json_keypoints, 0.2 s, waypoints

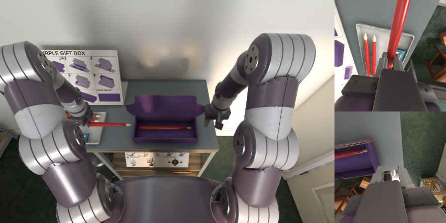R 401 -203 117, 0 1 -100, 0 -100 -1, 40. L 413 382 101, 8 15 -99, -100 1 -8, 18. Base. Head 0 55. Camera 15 1 771, 57 0 -82, 0 -100 0
{"right": {"points": [400.9, -203.8, 237.0, 401.3, -172.8, 117.2, 401.4, -232.9, 116.7]}, "left": {"points": [403.2, 363.5, 218.9, 393.7, 382.1, 99.2, 431.7, 381.6, 102.2]}, "base": [0.0, 0.0, 0.000], "head": [0.001, 0.960]}

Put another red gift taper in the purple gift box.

{"right": {"points": [400.9, -203.9, 236.9, 401.4, -172.7, 117.1, 401.5, -233.4, 116.7]}, "left": {"points": [405.6, 301.1, 219.3, 397.7, 318.5, 99.8, 428.3, 318.1, 101.7]}, "base": [0.1, -0.2, 0.000], "head": [0.001, 0.962]}
